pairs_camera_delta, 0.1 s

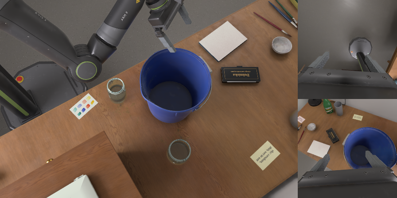R 98 -204 881, 52 56 65, -45 82 -35, 110. L -514 -763 938, -1 37 93, 53 79 -31, 110. Camera 1053, 1 -37 -93

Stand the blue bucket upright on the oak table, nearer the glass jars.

done
